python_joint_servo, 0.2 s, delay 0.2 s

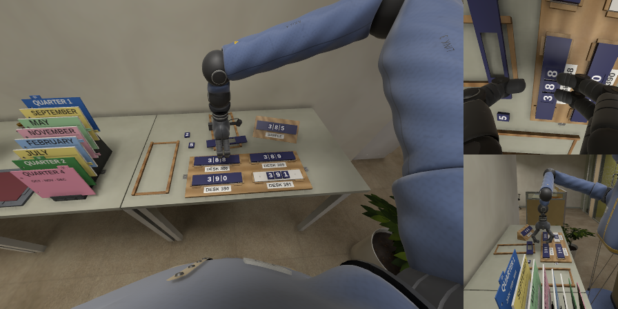R joints 109 16 -109 116 -70 11 0, 619 48 71, -1 1 -100, -99 -14 1, 48, tips 0 -36 158, 15 34 160, -15 34 160. Torso joints 575. Base. Head 1 50. Camera 134 -2 607, 64 1 -76, 1 -100 0
arm.servo_j([1.898, 0.287, -1.903, 2.020, -1.218, 0.188, 0.001])
arm.gripper.move(0.048)
arm.move_thumb(0.000, -0.036, 0.158)
arm.move_index(0.015, 0.034, 0.160)
arm.move_middle(-0.015, 0.034, 0.160)
torso.move(0.575)
base.move(0.000, 0.000, 0.000)
head.move(0.011, 0.866)

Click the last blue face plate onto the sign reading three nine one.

arm.servo_j([1.884, 0.286, -1.950, 1.838, -1.209, 0.217, -0.210])
torso.move(0.574)
base.move(0.000, 0.000, -0.001)
